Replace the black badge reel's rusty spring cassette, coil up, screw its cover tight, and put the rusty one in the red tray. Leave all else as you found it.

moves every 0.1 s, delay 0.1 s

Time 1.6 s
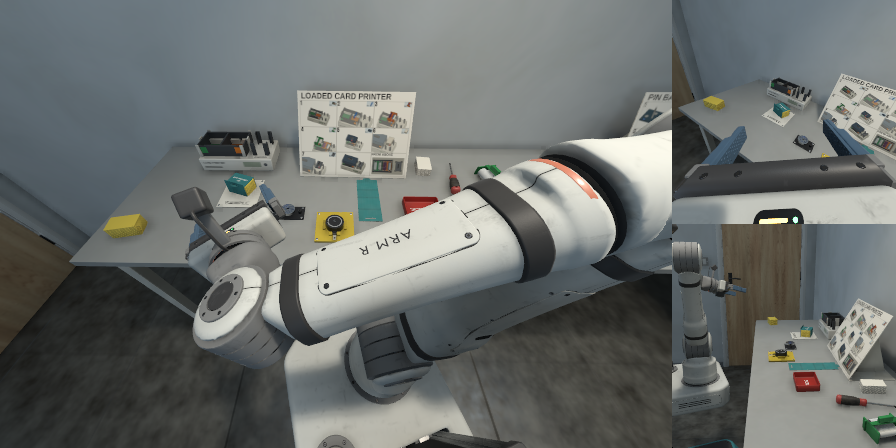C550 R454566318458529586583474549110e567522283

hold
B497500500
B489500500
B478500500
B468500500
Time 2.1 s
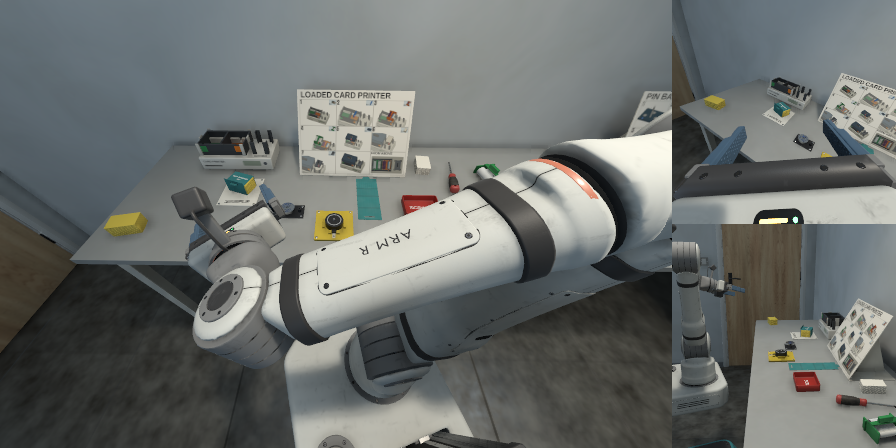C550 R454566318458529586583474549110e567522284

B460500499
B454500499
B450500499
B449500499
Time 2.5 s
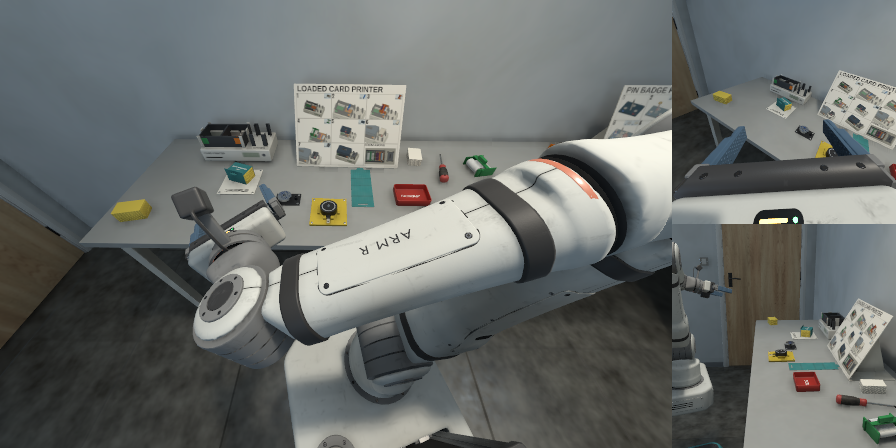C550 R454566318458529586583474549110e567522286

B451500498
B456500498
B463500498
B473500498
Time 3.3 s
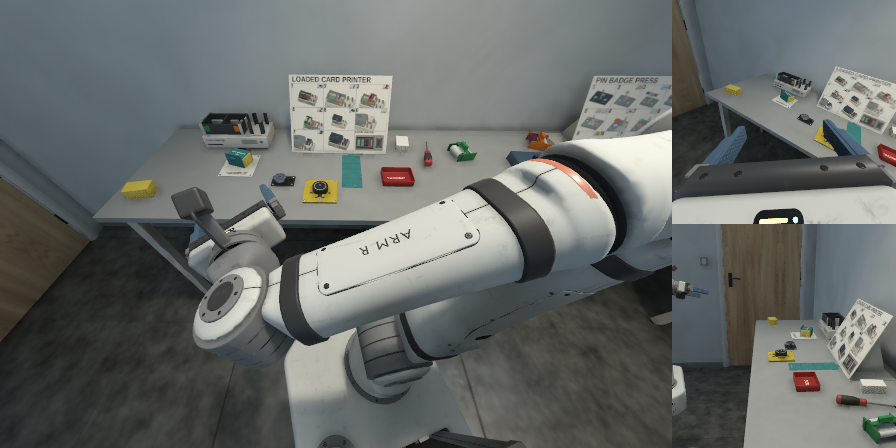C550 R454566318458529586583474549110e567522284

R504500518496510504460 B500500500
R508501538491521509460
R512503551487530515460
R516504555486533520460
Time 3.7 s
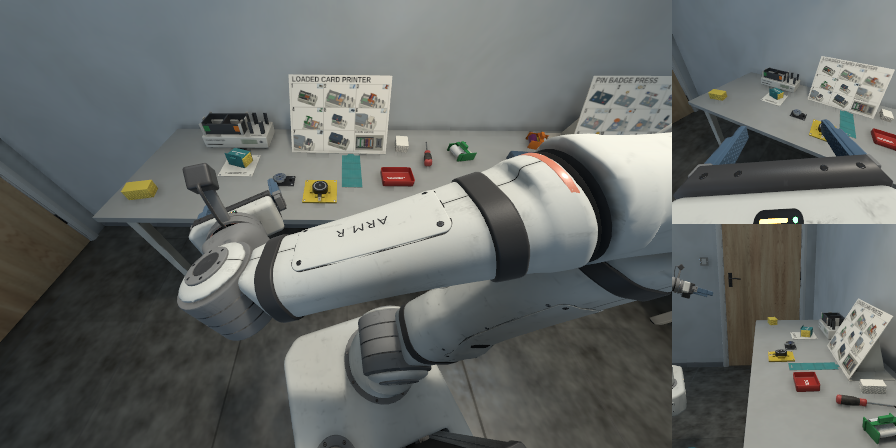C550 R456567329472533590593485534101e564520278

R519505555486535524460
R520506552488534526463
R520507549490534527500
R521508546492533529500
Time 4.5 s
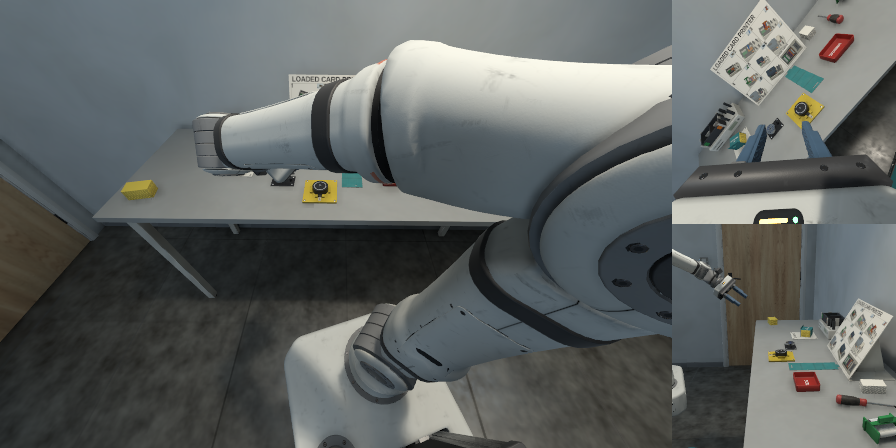C550 R472573369520559578564553444050e535513269

R523508536500533530500
R523508535501533530500
R523509534502533530500
R524509532503533530500
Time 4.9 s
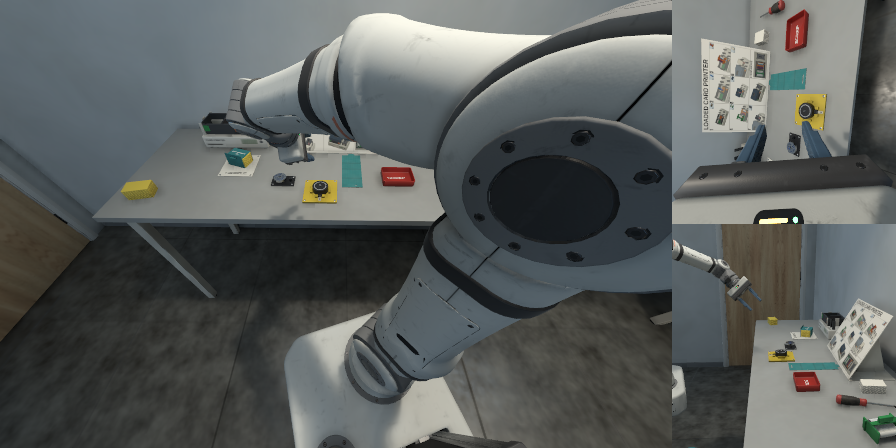C550 R482577384526569567506568427050e526512274

R524509531503533529500
R524509530504533529500
R525509530505533528500
R525509529505533528500
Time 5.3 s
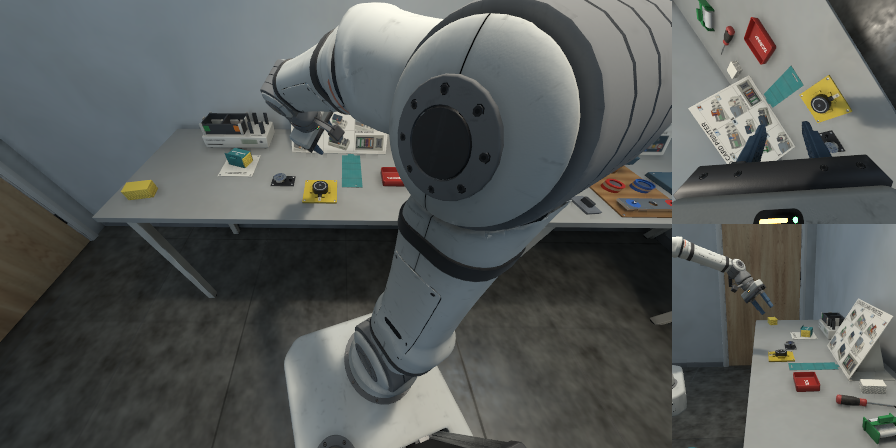C550 R492581397525578558445561443050e521512282

R525509528505533527500
R526509528505534527500
R527510527506534527500
R528510527506534526500
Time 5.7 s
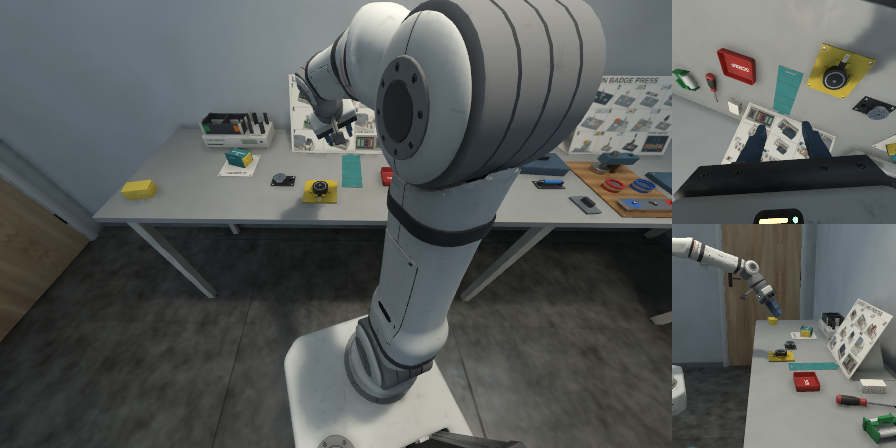C550 R502586409520583552407533484050e520513291

R528510525506534526500
R526509524506532524500
R517505515504520515500
R506501505502508506500
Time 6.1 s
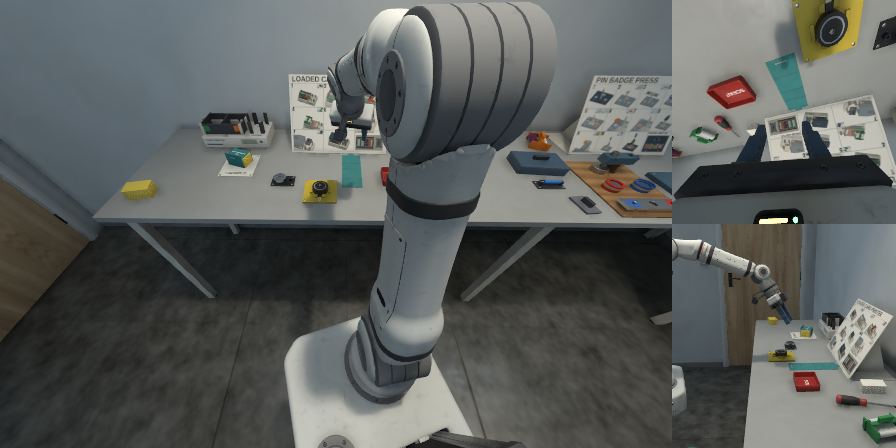C550 R513590419515585550405498531050e520514299

hold
hold
R512505510502513510500
R525509520505527520500
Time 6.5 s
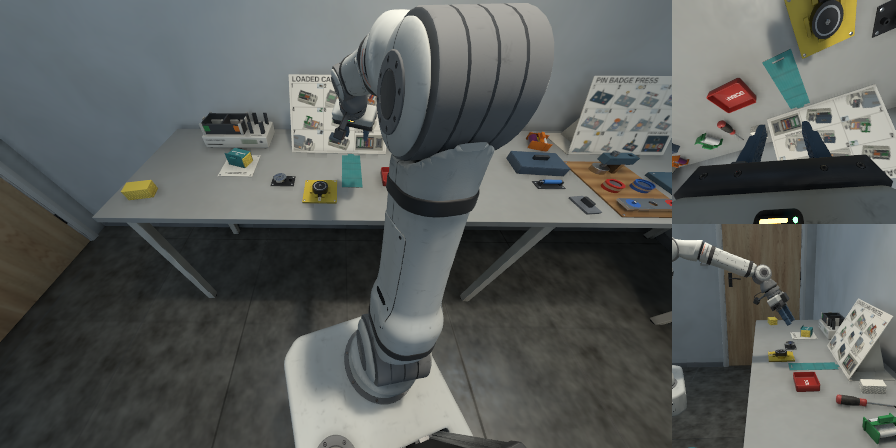C550 R514590420514585551407495535050e521515300

R532512525506534526500
R532511523506535526500
R533511522506535526500
R534512523506535525500
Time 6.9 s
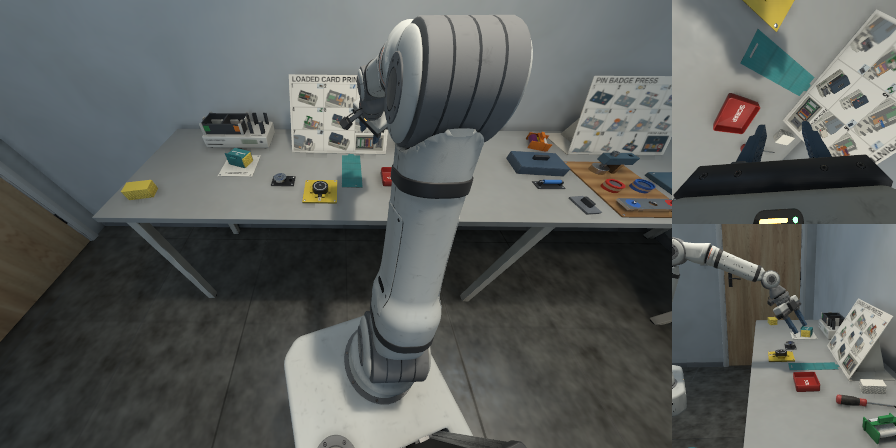C550 R527595430509585552442462572050e524517308

R535512523507535525500
R536512521507535525500
R538512521507535525500
R539513521507535526500
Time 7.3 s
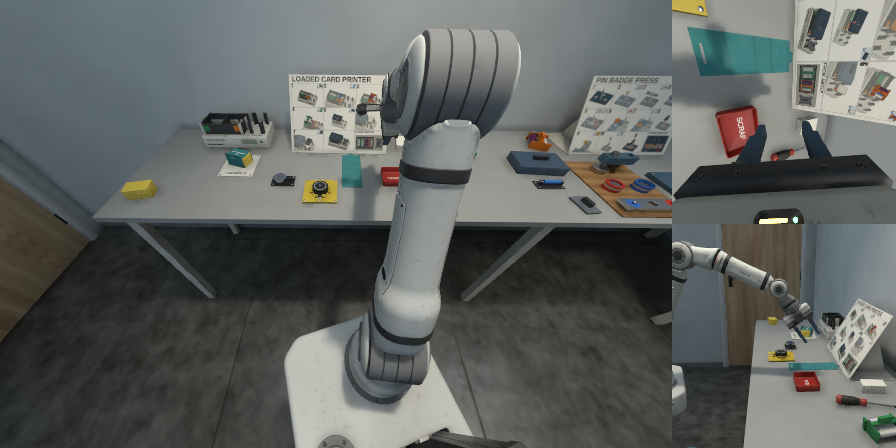C550 R541600439506583555501444583050e529520317

R540514520507534526500
R542515519507534525500
R545515519508535525500
R547516518508535525500
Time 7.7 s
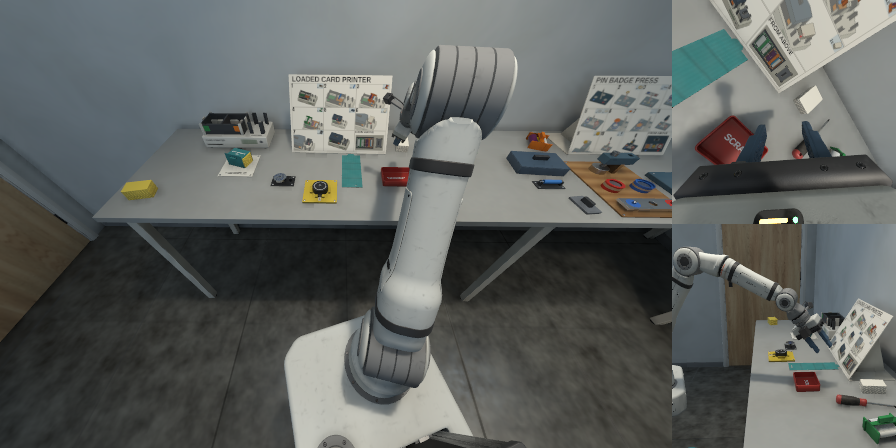C550 R558606448505580560560449562050e535525325

R550517518509535525500
R553519517509534524500
R557521516509534524500
R559521514509532523500
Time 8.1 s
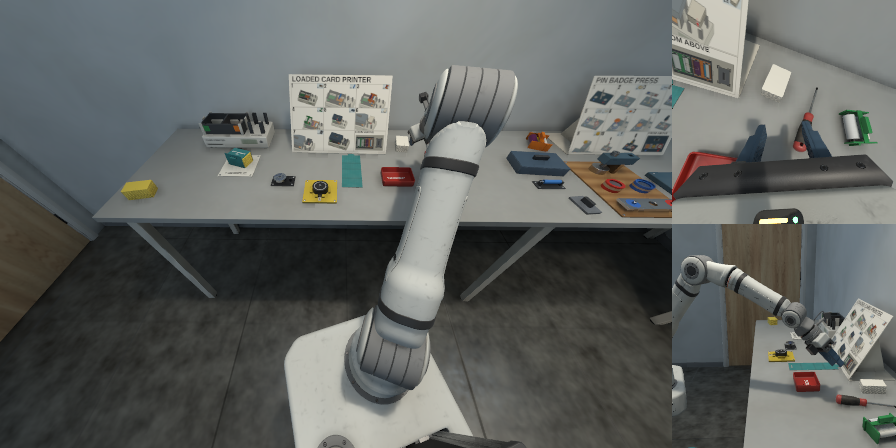C550 R579614455509575565595473517050e545532334

R556520512509528519500
R548518509508522514500
R528511505505513508500
R510503501
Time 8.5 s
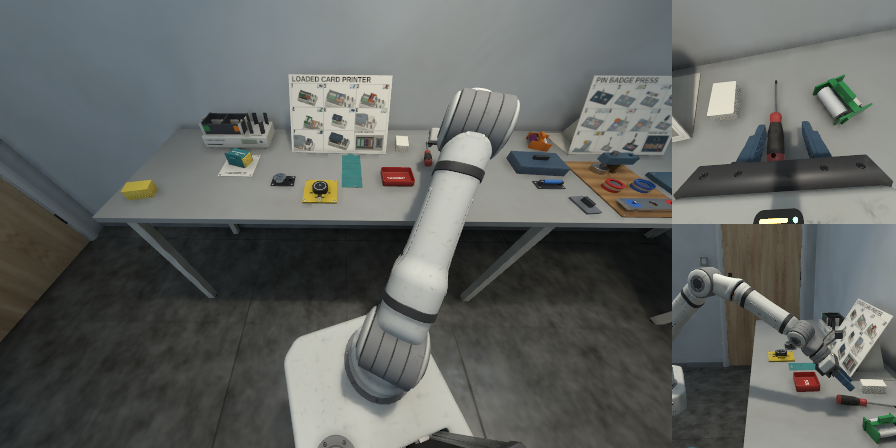C550 R600622460516571569598499479050e555542341

hold
hold
hold
hold
hold
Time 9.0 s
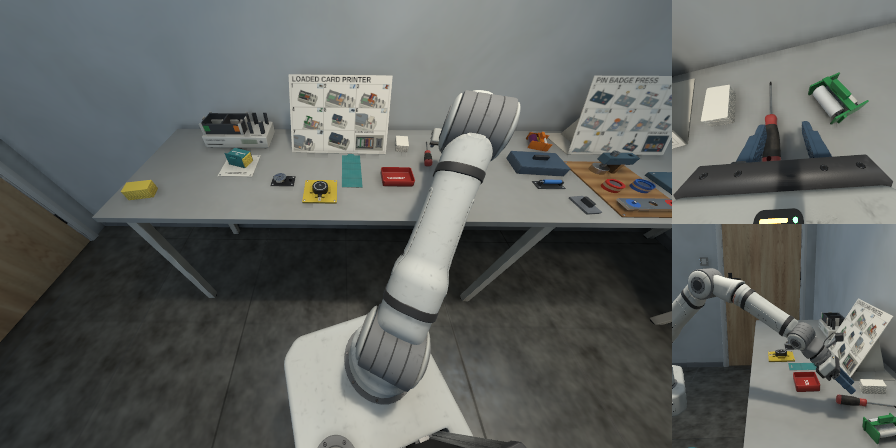C550 R601623460516571569597500477050e556543341

R491504494
R483508488
R479510485
R482509486
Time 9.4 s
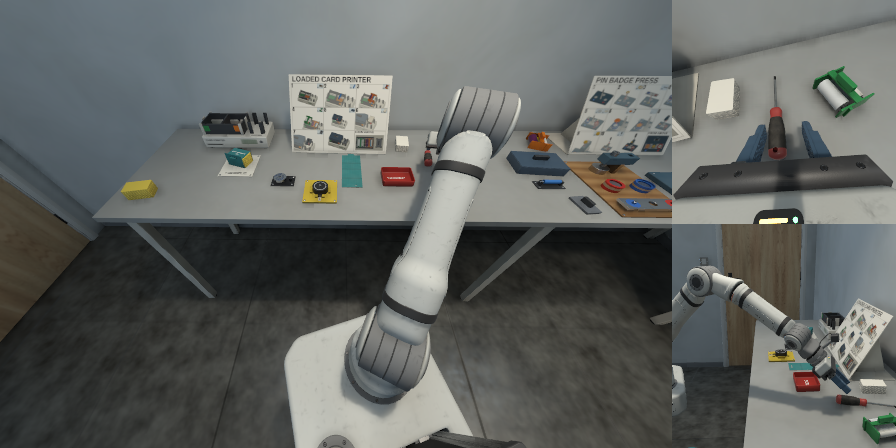C550 R597625457516570569597500477050e555541340

R488506491499499500500
R495502496
hold
hold
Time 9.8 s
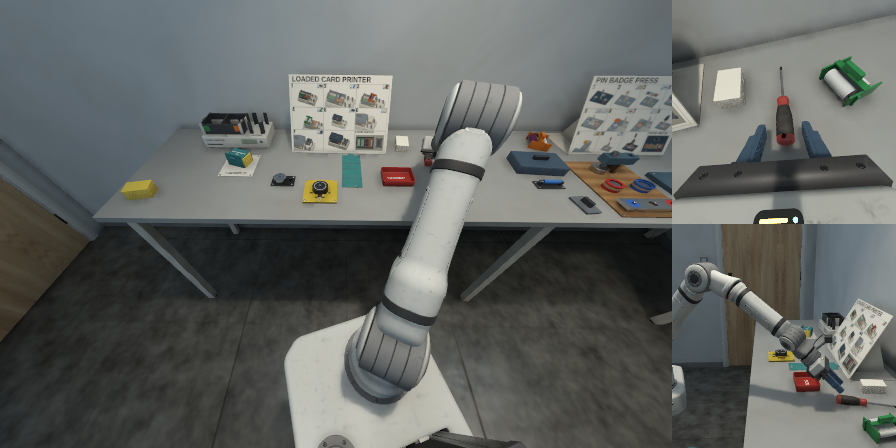C550 R593627454516571569598500478050e552538338

hold
R502509506500500500497
R503519513
R503524515
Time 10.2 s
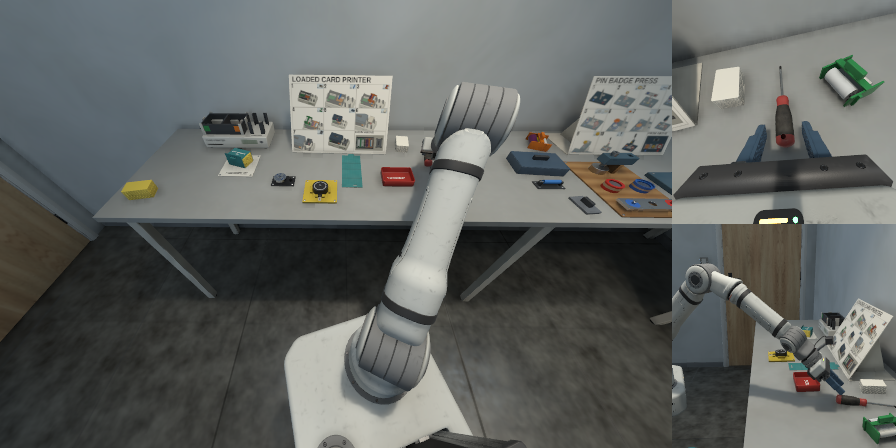C550 R593629456516571569598500478050e553539339

R502522512
R501516506
R501512503
R501507500
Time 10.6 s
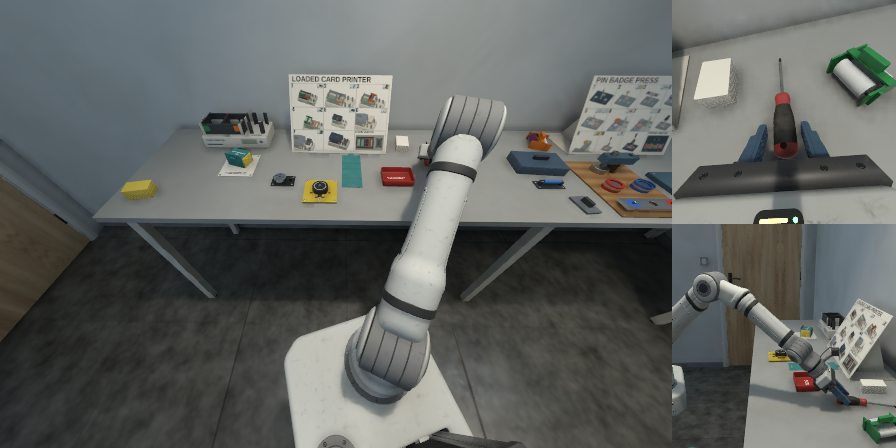C550 R594638460515571569598500478047e555546345

R501505500
R500504500
hold
hold
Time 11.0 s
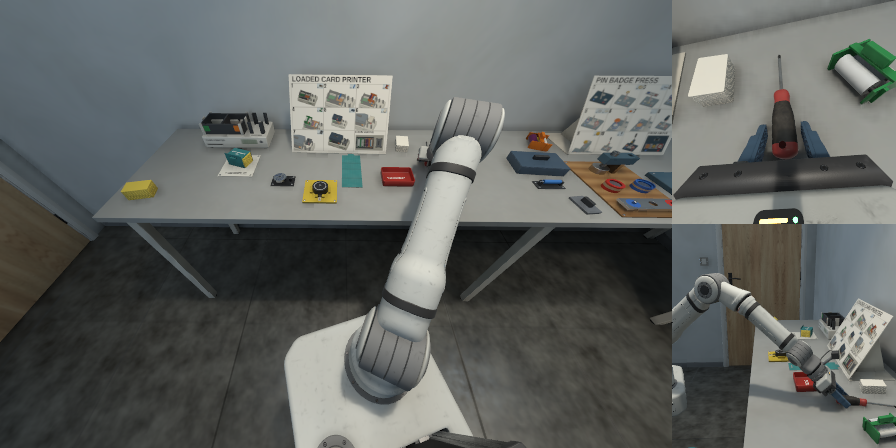C550 R594640460516571569598500478047e555547346

hold
R500500500500500500460
R500500500500500500460
R500500500500500500460
R500500499500500500465
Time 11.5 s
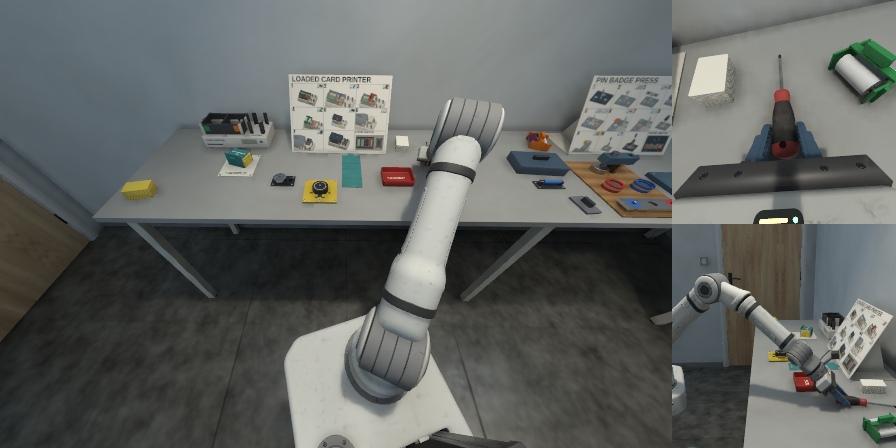C550 R594640460515571569598500478033e555547346

hold
hold
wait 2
R500490500
R499478499
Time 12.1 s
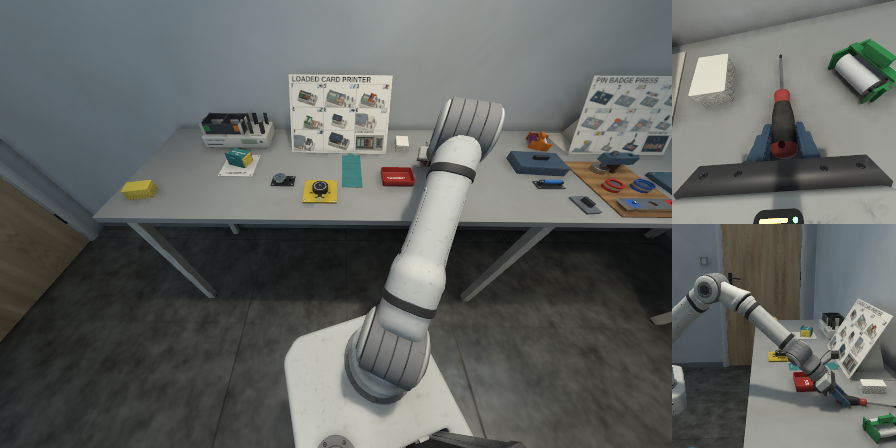C550 R594640460515571569598500478033e555547346

R496467495499498499500
R490463489497496497500
R478461478493492494500
R467461467489489491500
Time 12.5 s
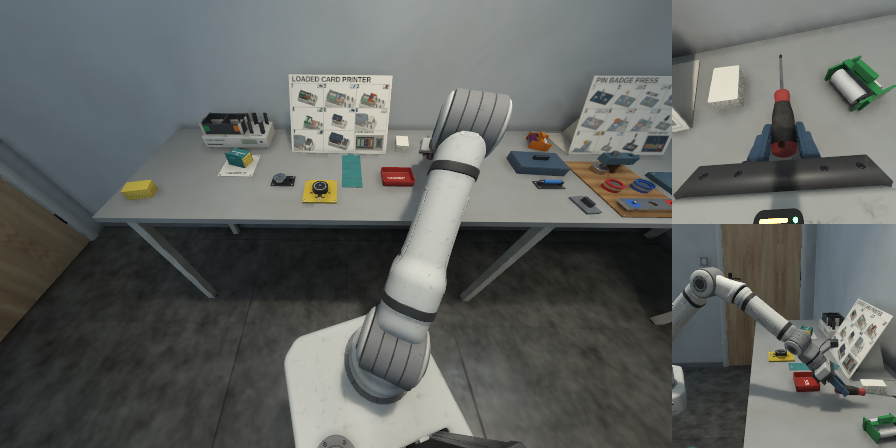C550 R592629457515572568598497481033e552541341

R461462461486487489500
R459464460484486487500
R458465462482483486500
R456464464481482485500
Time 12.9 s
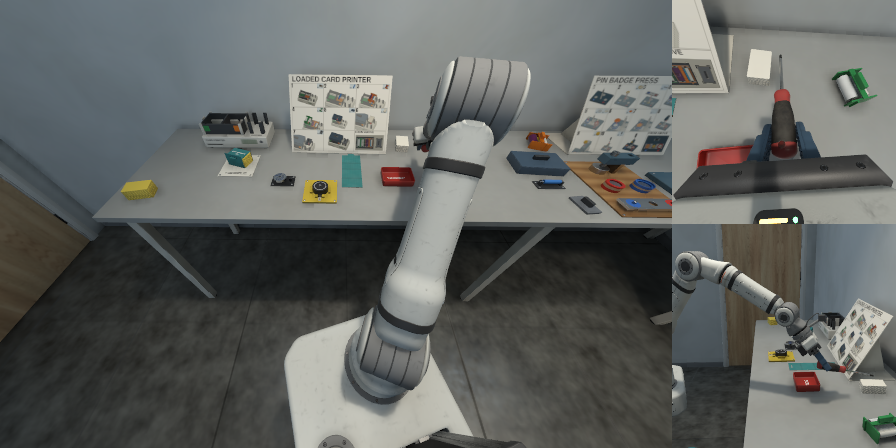C550 R578613442516581556598480500033e542527327

R455465467479481484500
R452465471478480482500
R449467475478478482500
R447469478477478482500
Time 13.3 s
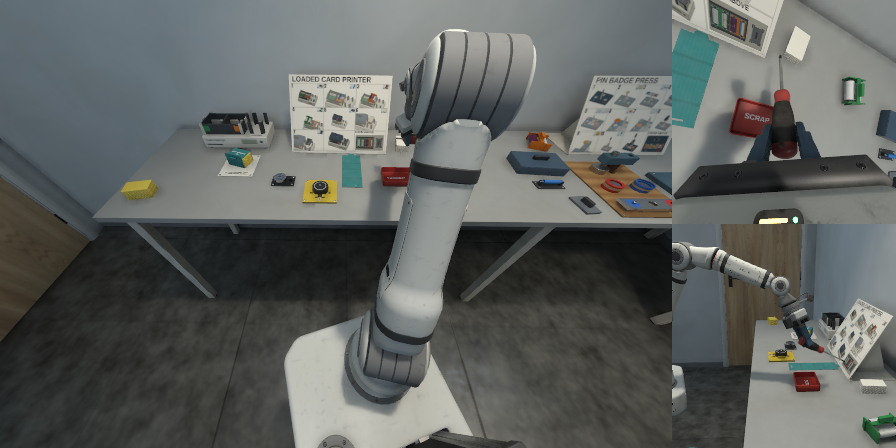C550 R560598428524590537586463534033e532521317

R444471482477479482500
R442475485478479483500
R440480486479480484500
R438483487479481484500
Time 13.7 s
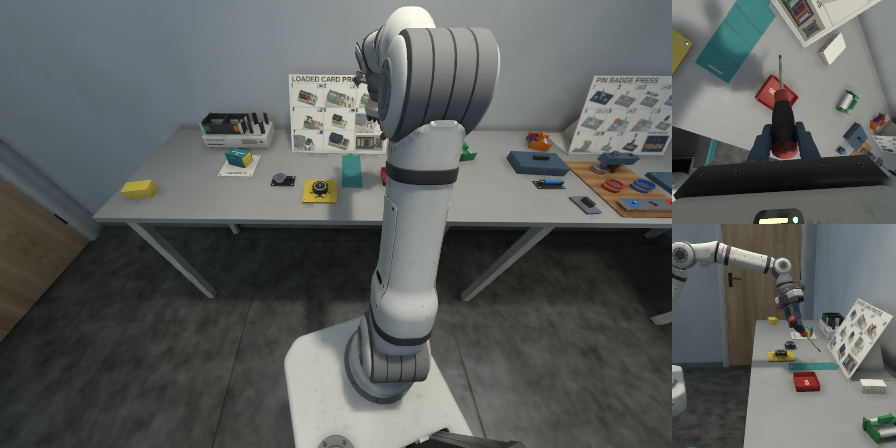C550 R538585420540590518560460569033e522520316

R436488488480482484500
R436492488481482486500
R436496486483484487500
R437499485484485488500
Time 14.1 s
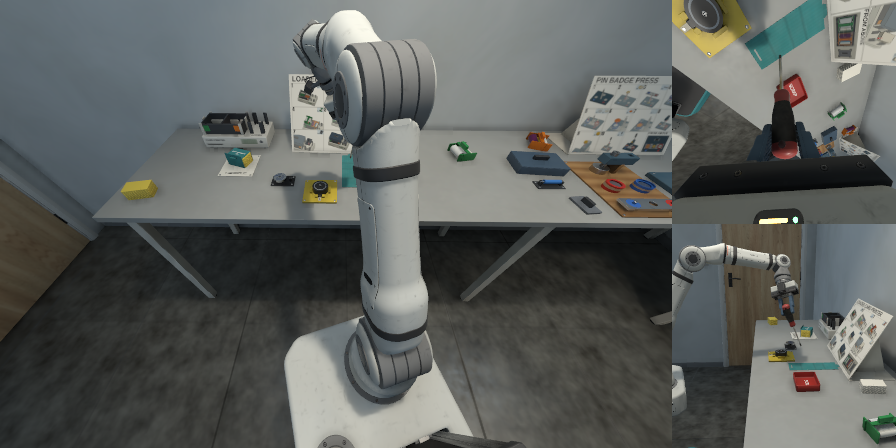C550 R512579414556582507531472591033e510524322

R437504484485486488500
R438507482486487489500
R439512481488489491500
R444518481490491492500
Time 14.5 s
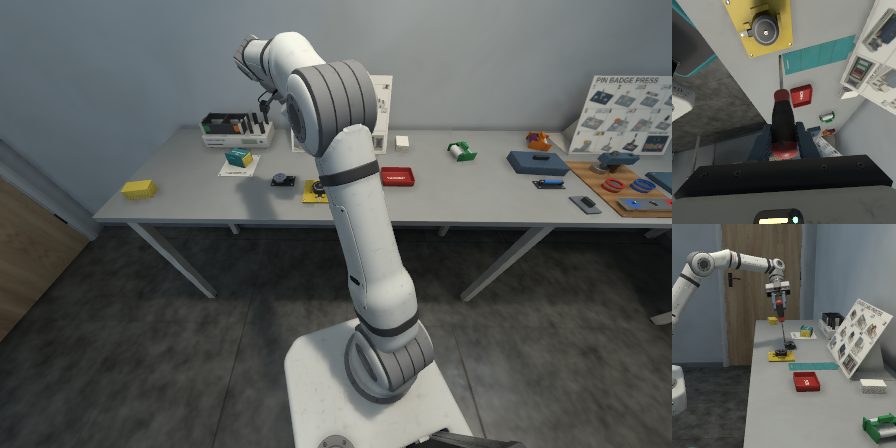C550 R486580407569572503507489599033e495530326

R461524486493493494500
R478526492496496497500
R492517497498498499500
hold
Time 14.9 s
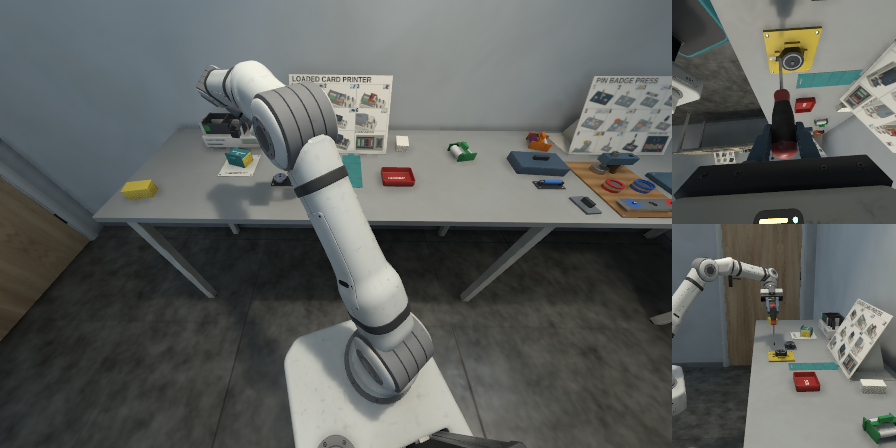C550 R469589401575566503497499600033e484536328

hold
hold
hold
R500509500500500498500
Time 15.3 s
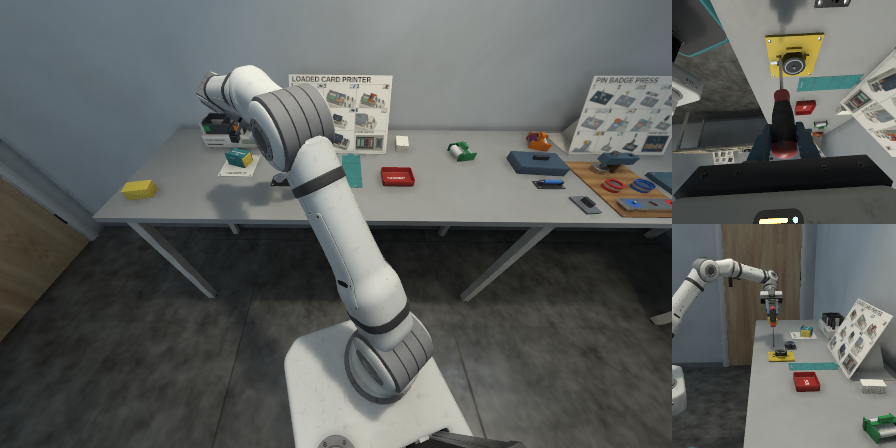C550 R468590401575566503496500600033e484536328

R501517499500500497500
R500519499500500497500
R500515499
R500513500
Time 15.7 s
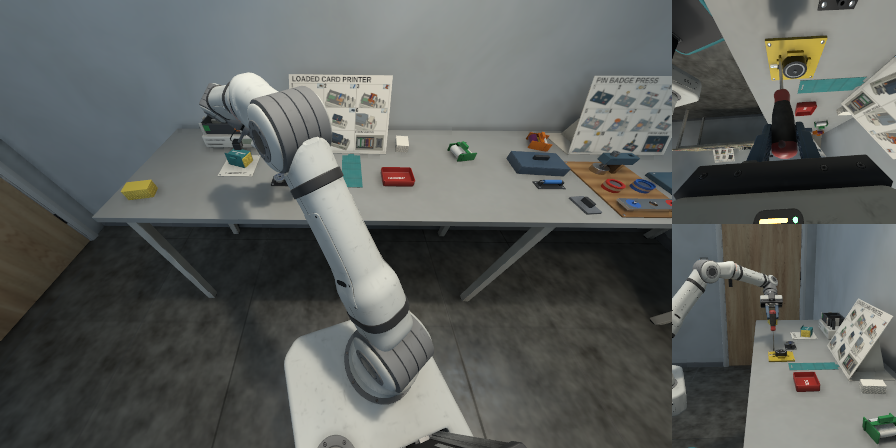C550 R469596401577563503496500600033e483538329

R500513500
R500513500499500504500
R500513501498500509500
R501513502498500513500
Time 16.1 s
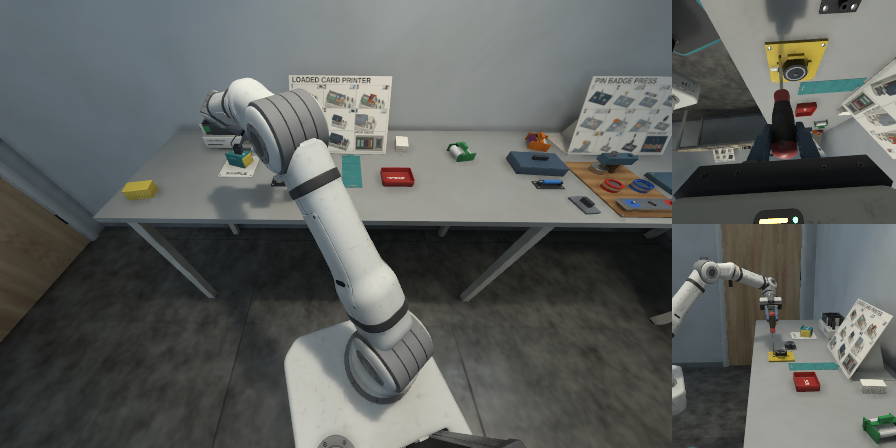C550 R468598401577563504496499600033e482538330

R501512501498500516500
R500512501498500518500
R500511501498501520500
R498511501498501521500
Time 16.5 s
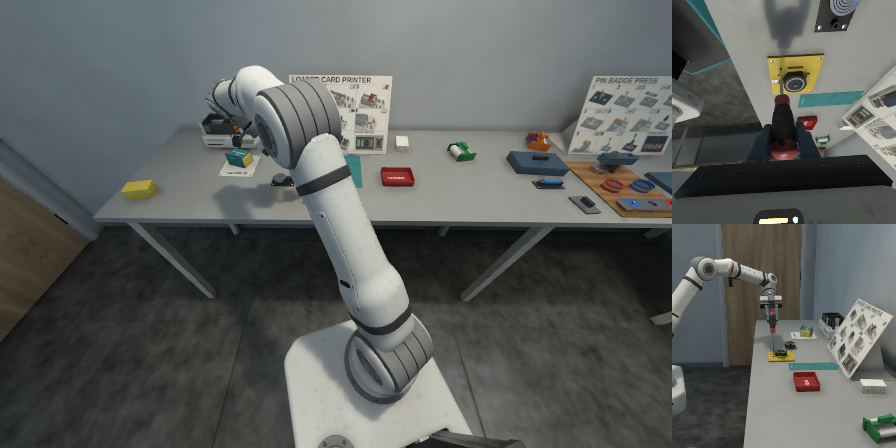C550 R468599401564576504495499600033e487534327

R499509501498500521500
R499508500498500522500
R499507500499500521500
R499506500499500518500
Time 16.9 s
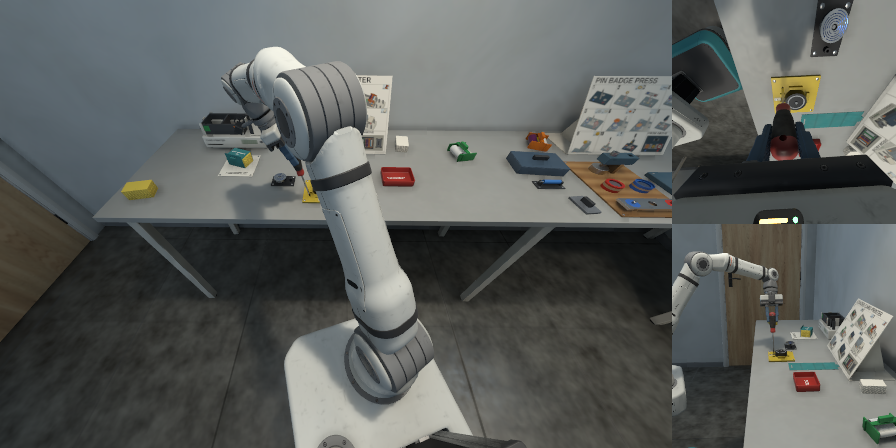C550 R467600401540591502496500600032e495528323

R498506501499500516500
R499505501499500514500
R499505501499500512500
hold
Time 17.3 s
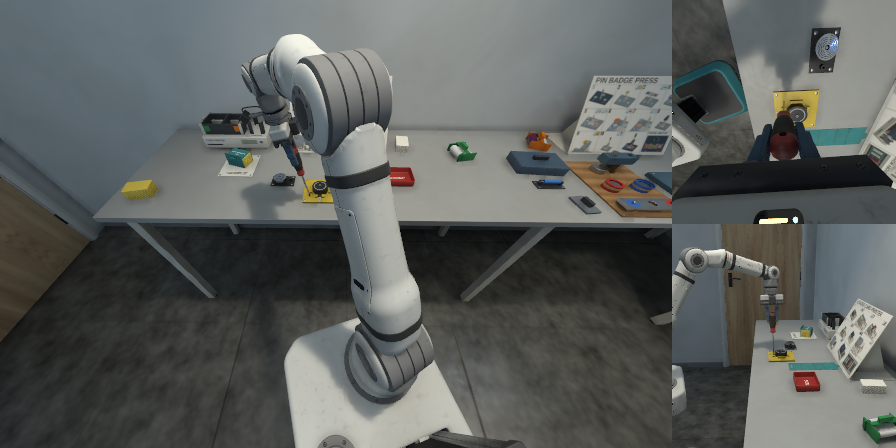C550 R466600401520598501496500600032e501525320

R499505500500500504500
hold
hold
R499496501
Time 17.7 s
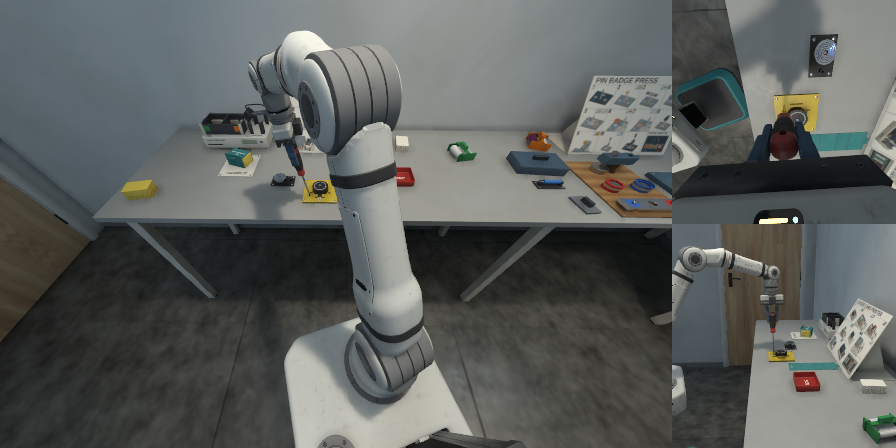C550 R466600401515599501496499600031e502524319

R500487501499501502500
R502478501500506502500
R505474502501513502500
R512474506502526503500
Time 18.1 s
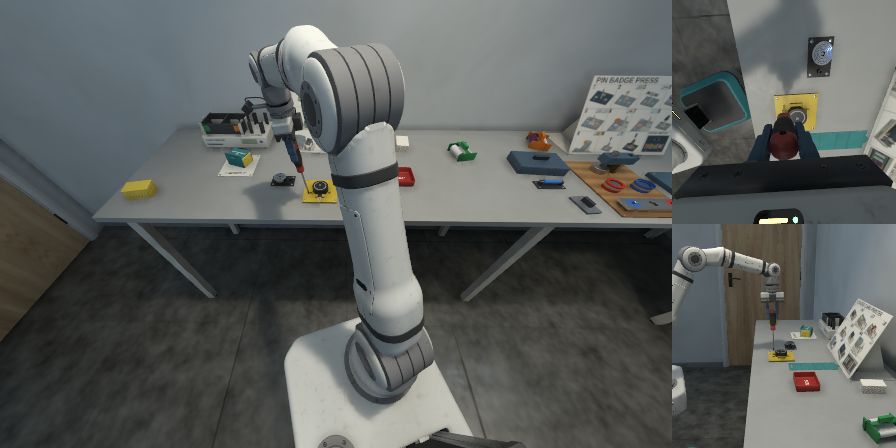C550 R466596401513599500499500600031e503524319

R520476510502539505500
R526480512502547507500
R528485513503547507500
R527490513503540505500
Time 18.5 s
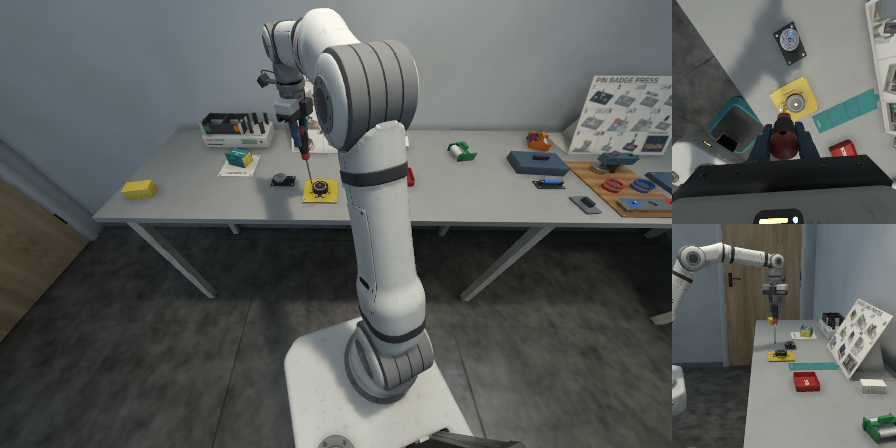C550 R474586405506600498548499588031e507523319

R523494511502530504500
R514497507501517502500
R506499502
hold
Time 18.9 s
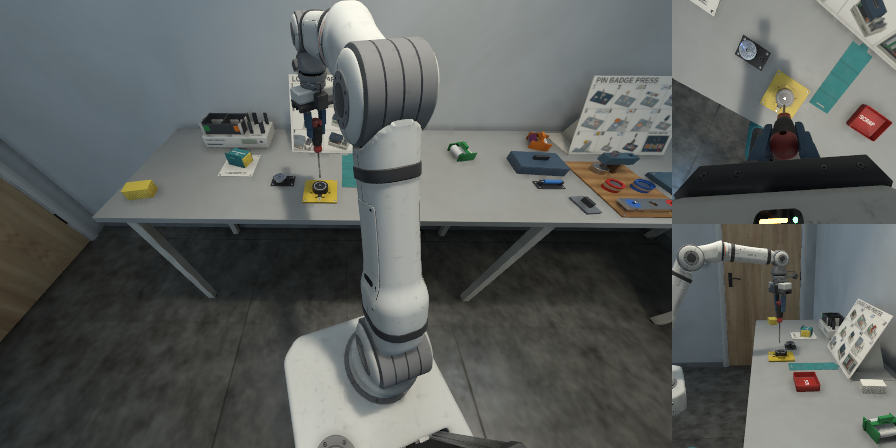C550 R483583409500600500581500558031e511522320

hold
hold
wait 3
R498502502
R497505504
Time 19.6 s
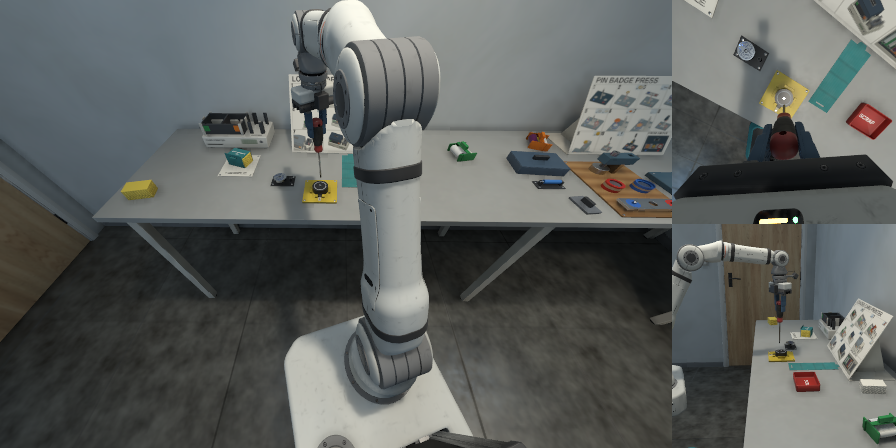C550 R483583409500600500582500558031e512522319

R498504504
hold
hold
R500500500
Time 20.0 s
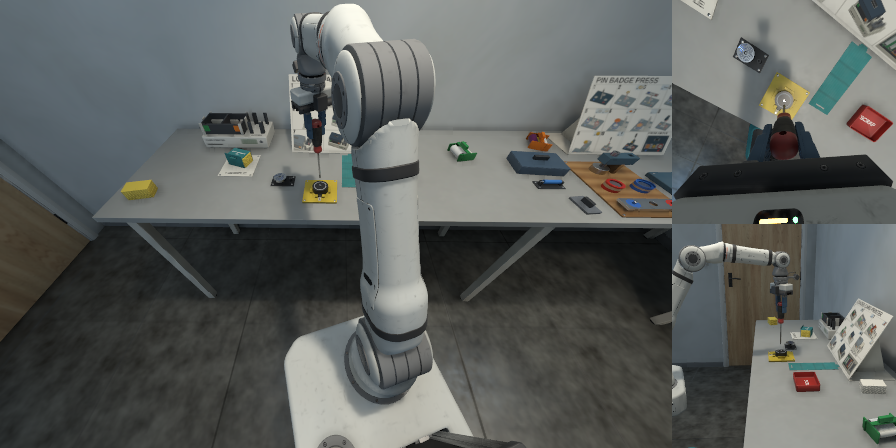C550 R482585410500600500581500558031e511523321

hold
hold
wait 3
R499510501
R499520502
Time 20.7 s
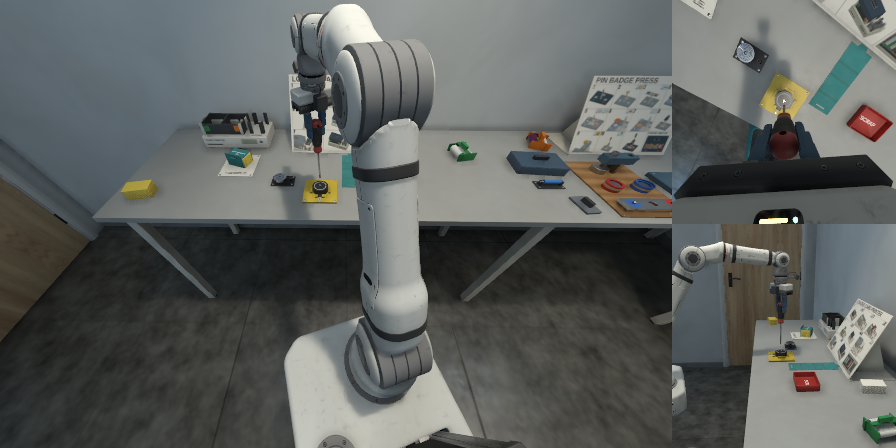C550 R482585411500600500581500558031e511523321

R499521502
R500515500
R500510499
R500508500
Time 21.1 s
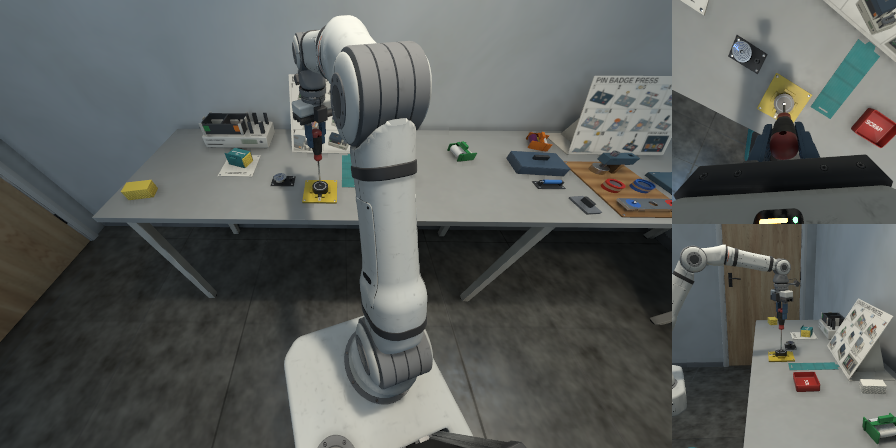C550 R482593411500600500581500558031e511524322

R500505500
hold
hold
R500504501
R500504501499496500500
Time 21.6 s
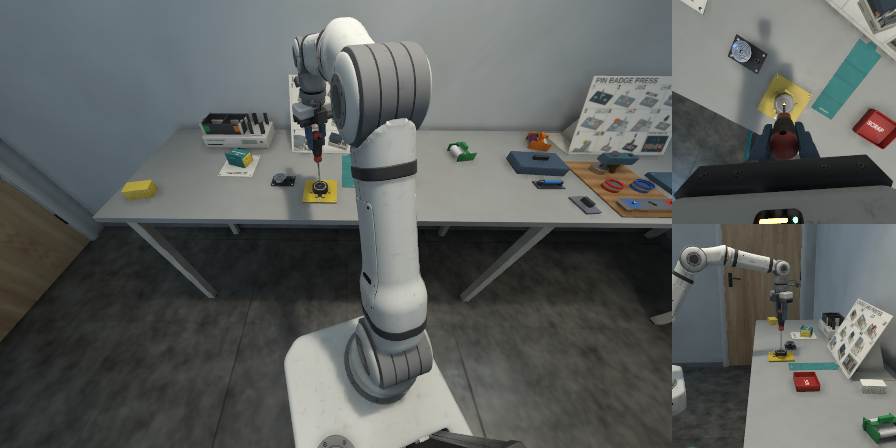C550 R482594411500600500581500558031e511524322

R499504500500476499500
R498505498500454499500
R498505497501442499500
R499505497500439499500
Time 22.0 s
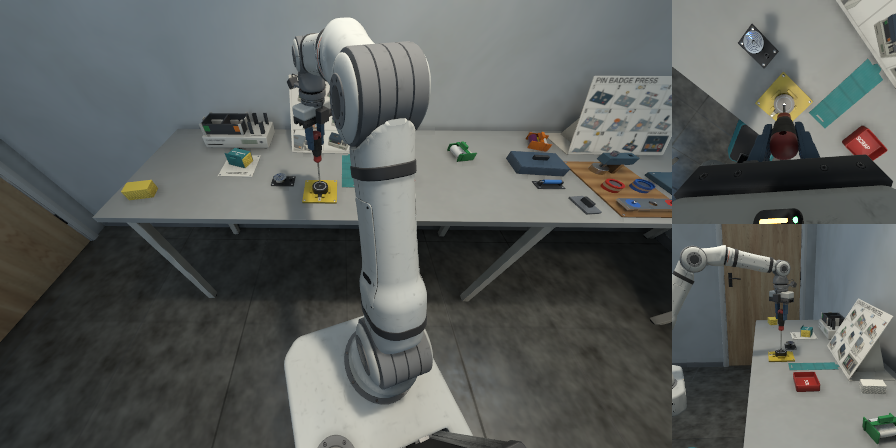C550 R481594411500600500559500581031e511524322

R500505498500439498500
R501505498500439498500
R502504497501439498500
R502504497501439499500
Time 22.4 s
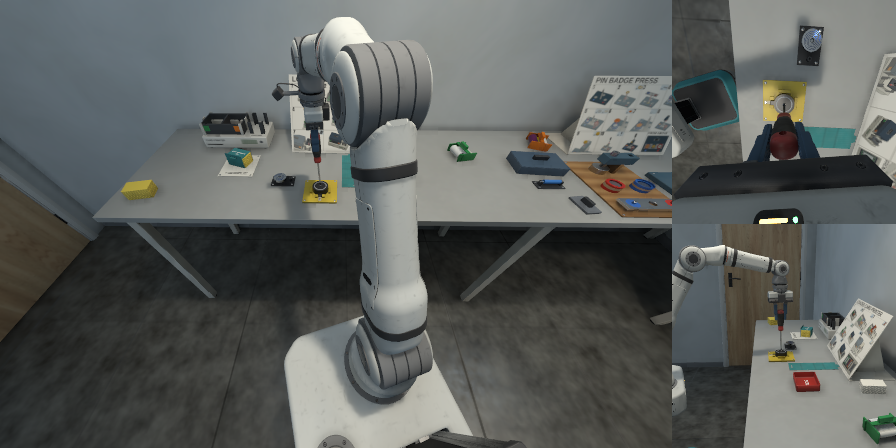C550 R481594410500600500476500597031e511523321

R503504499501439498500
R503504500500438498500
R503504500501438498500
R503504501501439499500
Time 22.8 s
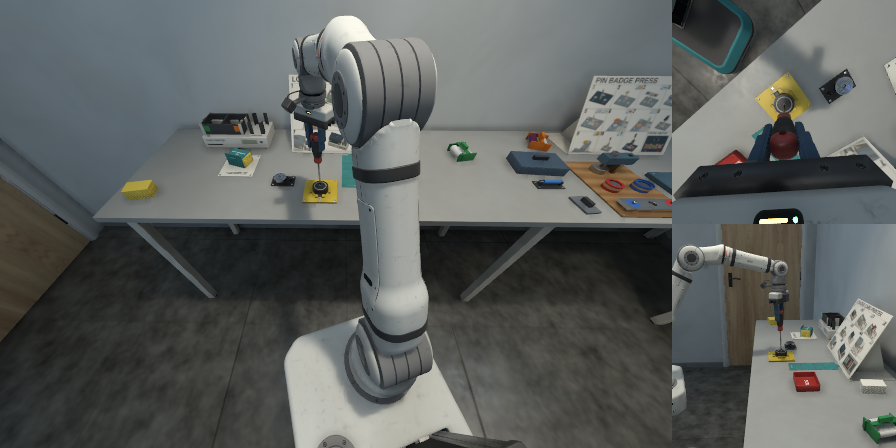C550 R482594408500600499410500544031e511523320

R503504502501439499500
R503504503501439499500
R503504503502439499500
R502504503502439499500
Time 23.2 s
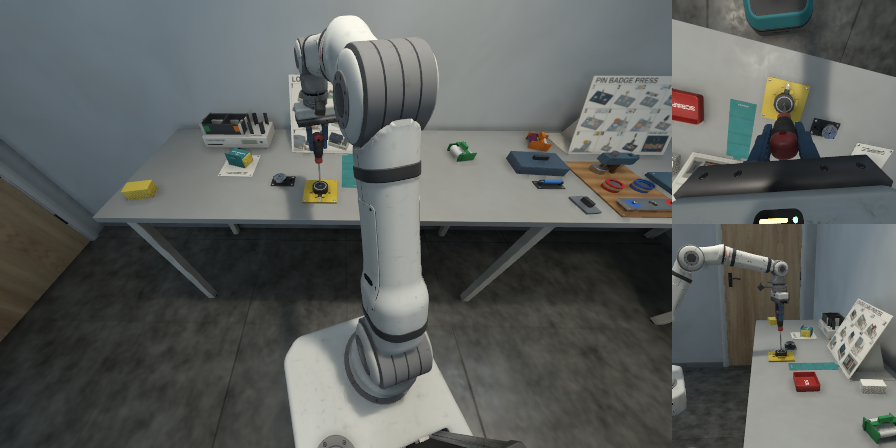C550 R483594408500600499408500460031e511523320

R501504504501439499500
R501504505501439499500
R500504505501439500500
R499504505501439500500
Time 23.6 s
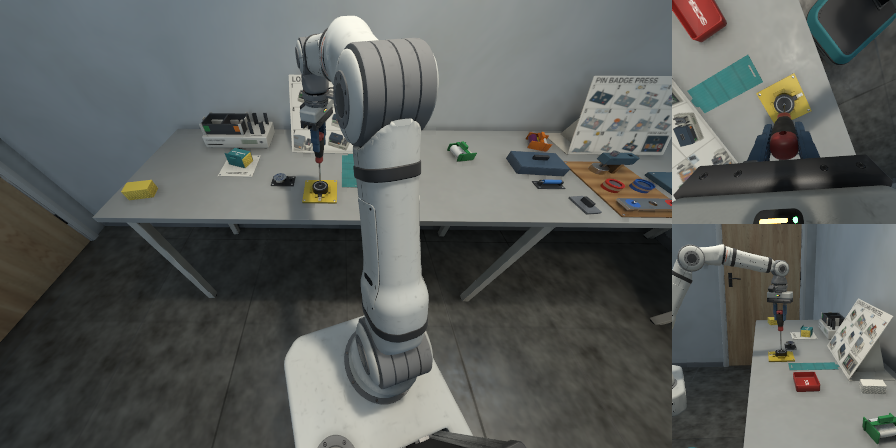C550 R484594409501600500472500404031e512523321

R498504504501439500500
R497504504500439500500
R497504503500439500500
R496504503500439500500
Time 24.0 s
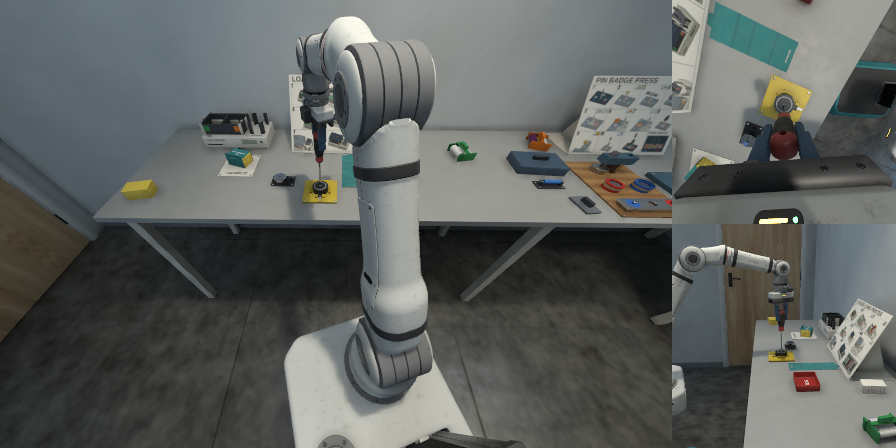C550 R484594411501600500555500416031e511524322

R496504501500439500500
R496504501500443500500
R497504500500463500500
hold
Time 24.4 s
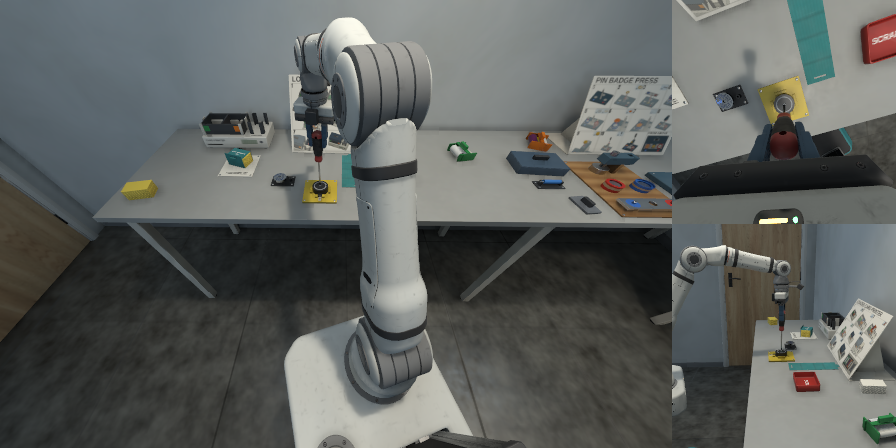C550 R483594412501600500599499486031e511524322

R500504500499497501500
hold
hold
R499499500
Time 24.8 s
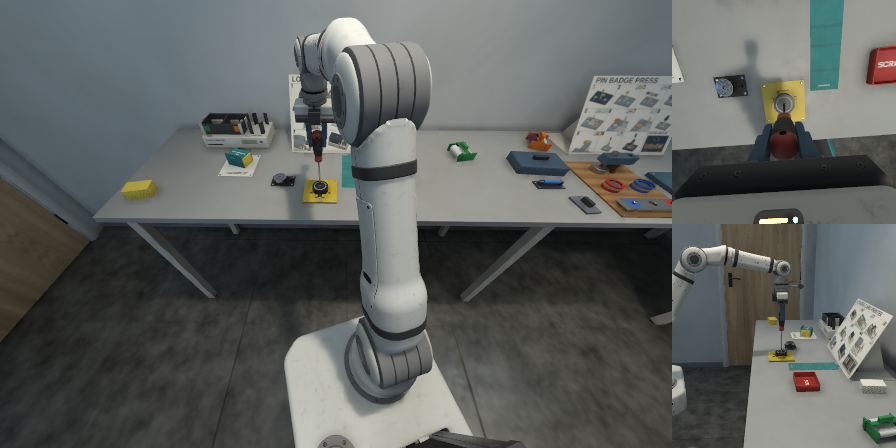C550 R483594412500600500600500499031e511524323

R500495500500504500500
R502494500500524501500
R503496499500546501500
R503499499499557501500
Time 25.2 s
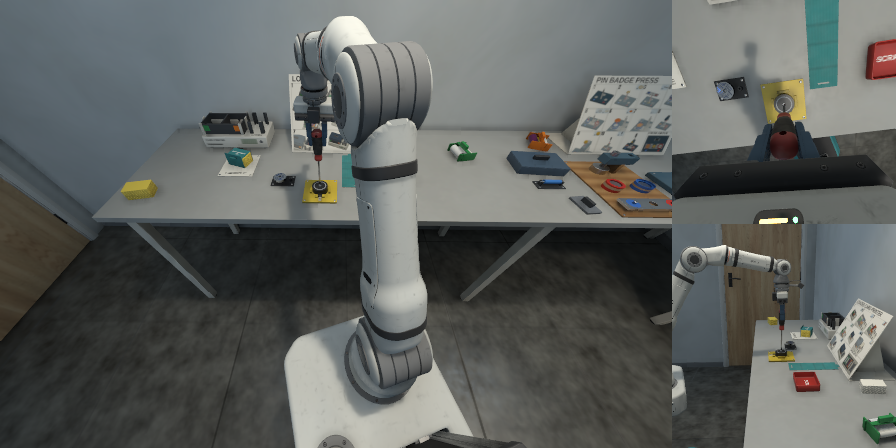C550 R483592412500600500599500486031e511524322

R503500498499560501500
R503499498500560501500
R502499497500560501500
R501500497500560501500
